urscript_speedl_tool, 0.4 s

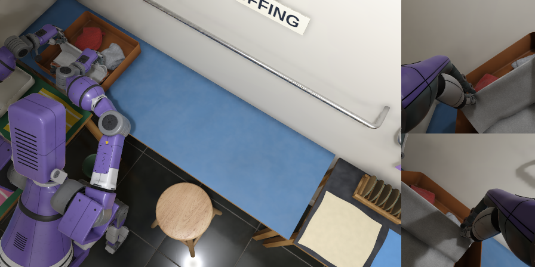R -450 1229 809, 17 91 37, 38 -41 83, 0, tips 15 41 125, 22 53 126, 1 50 126, -12 47 122. L -613 1229 919, 23 91 34, -51 41 -75, 0, tips 16 -39 125, 22 -54 127, 4 -51 126, -13 -47 121. Base. Camera 2126, 1 93 35, 100 -1 0

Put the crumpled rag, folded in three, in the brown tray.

speedl(in_tool([0.007, -0.049, -0.017, -0.05, 0.00, 0.00]), a=5) # right
rq_move(255) # right
set_thumb([0.000, 0.000, 0.000]) # right
set_index([0.000, 0.000, 0.000]) # right
set_middle([0.000, 0.000, 0.000]) # right
set_ring([0.000, 0.000, 0.000]) # right
speedl(in_tool([0.000, 0.047, -0.017, 0.05, 0.01, 0.00]), a=5) # left
rq_move(255) # left
set_thumb([0.000, 0.000, 0.000]) # left
set_index([0.000, 0.000, 0.000]) # left
set_middle([0.000, 0.000, 0.000]) # left
set_ring([0.000, 0.000, 0.000]) # left
set_base([0.000, 0.000, 0.000])
